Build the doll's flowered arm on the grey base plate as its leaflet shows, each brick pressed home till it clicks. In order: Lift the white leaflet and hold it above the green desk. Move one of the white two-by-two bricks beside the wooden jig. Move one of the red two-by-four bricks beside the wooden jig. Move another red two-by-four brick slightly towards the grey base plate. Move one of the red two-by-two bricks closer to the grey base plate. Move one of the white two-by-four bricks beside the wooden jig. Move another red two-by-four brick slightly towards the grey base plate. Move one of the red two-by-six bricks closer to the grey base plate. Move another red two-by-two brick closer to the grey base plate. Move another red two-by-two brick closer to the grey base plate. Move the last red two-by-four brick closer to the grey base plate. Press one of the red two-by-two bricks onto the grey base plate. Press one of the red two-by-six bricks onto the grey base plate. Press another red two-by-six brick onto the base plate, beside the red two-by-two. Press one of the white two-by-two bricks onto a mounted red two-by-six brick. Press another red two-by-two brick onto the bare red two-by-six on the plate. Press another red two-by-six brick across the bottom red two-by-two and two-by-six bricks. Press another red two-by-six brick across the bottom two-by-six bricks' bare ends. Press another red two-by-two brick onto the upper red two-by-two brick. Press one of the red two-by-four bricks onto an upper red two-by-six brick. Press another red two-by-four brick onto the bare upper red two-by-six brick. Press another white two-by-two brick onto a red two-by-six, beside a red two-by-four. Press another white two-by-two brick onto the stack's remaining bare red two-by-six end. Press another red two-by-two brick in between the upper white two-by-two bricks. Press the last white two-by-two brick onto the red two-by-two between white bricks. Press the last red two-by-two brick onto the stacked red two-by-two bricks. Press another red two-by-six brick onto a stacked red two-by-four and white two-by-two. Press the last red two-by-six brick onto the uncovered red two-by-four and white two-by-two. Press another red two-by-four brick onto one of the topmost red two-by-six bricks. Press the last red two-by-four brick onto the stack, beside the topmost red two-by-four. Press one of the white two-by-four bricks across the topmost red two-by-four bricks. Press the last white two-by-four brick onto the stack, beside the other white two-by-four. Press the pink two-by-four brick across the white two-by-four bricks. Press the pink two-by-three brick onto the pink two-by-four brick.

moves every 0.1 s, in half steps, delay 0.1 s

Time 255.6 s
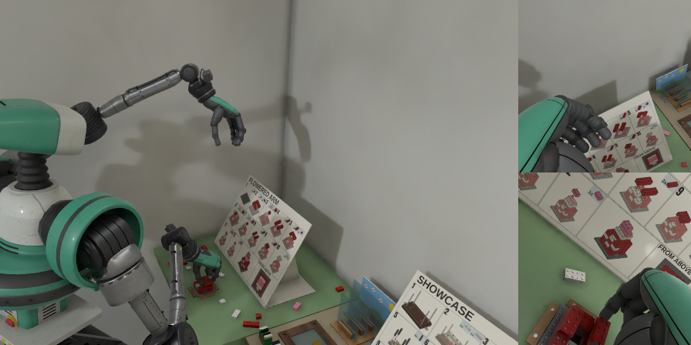C522 R467710524501600501587499550015t515527624i515569625m506546563r490542556l478542551e457684429 L481595537505594465409490460045t515483624i521423625m504423625r487423622l472420609e380584533

R498506503
R499504502
R499504502
R497502498
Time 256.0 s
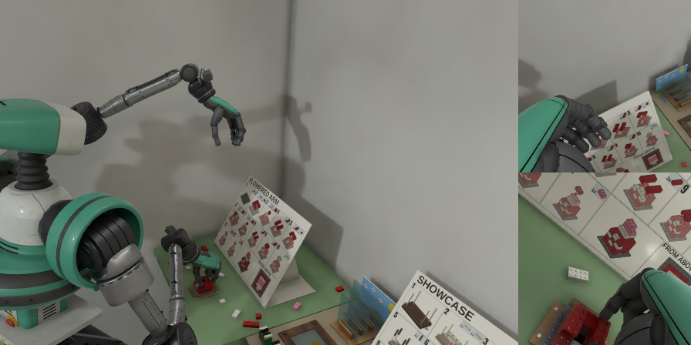C522 R467711524501600501587499550015t515527624i515569625m506546563r490542556l478542551e456684429 L481594537505594465409490460045t515483624i521423625m504423625r487423622l472420609e380584533

R495502497
R493502496
R492502498
hold
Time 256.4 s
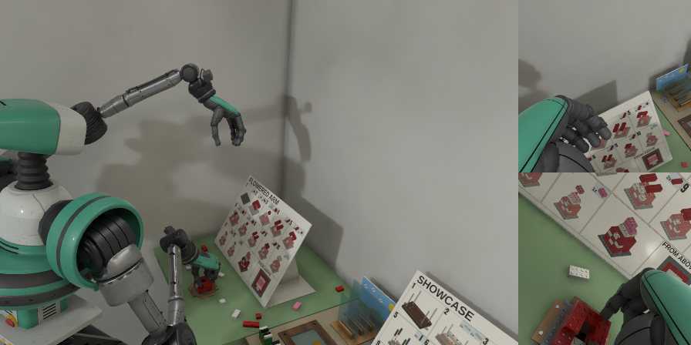C522 R466712524501600501587499550015t515528624i515570625m506546563r490542556l478542551e456684429 L481595538505593465409490460045t515483624i521423625m504423625r487423622l472420609e380584533

hold
hold
R500500500t501505499i501493499
R503500502t500499500i500499500
R503500502i500501500
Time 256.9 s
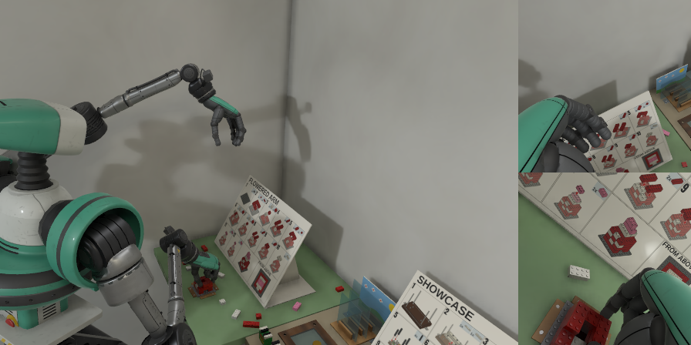C522 R466712524501600501587499550016t515527624i514570625m506546563r490542556l478542551e456684429 L481595537505594465409490460045t515483624i521423625m504423625r487423622l472420609e380584533

Rt500499500i500502500
R502496501t500499500i500503500
R502490501t500498500i500503500
R500480500t500493500i500503500m500499504r500500503l500499503
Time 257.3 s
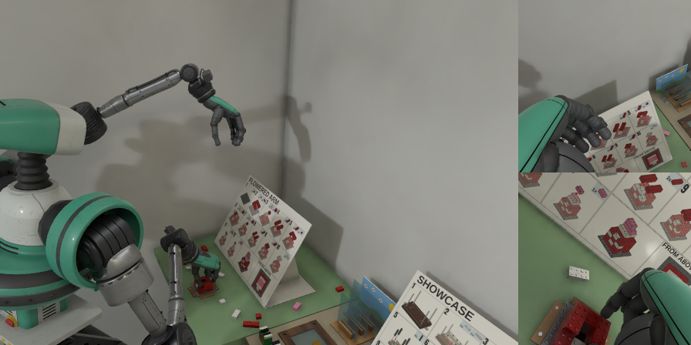C522 R466711524501600501587499550019t515525624i514573625m506546563r490542556l478542551e456684429 L481595537505594465409490460045t515483624i521423625m504423625r487423622l472420609e380584533

R503472499499500497500t500493500m500498507r500499504
R517470506501500494500t500495500m500498507r500497505l501498506
R532476510506500490500m500499507r500499505
R532484510507500488500r500500504l500500503
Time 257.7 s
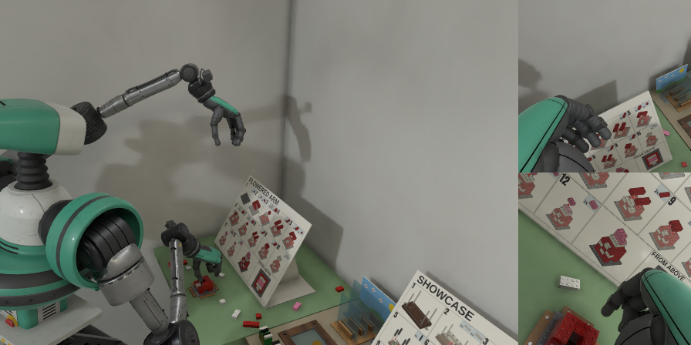C522 R470705525505600503587495550025t515519624i514575625m506543571r490540562l479539557e458683431 L481594537505593465409490460045t515483624i521423625m504423625r487423622l472420609e380584533

R522490506506500490500r500501503l500500502
R510496503m500501502r500500502
Rr500500502
Rl501500501
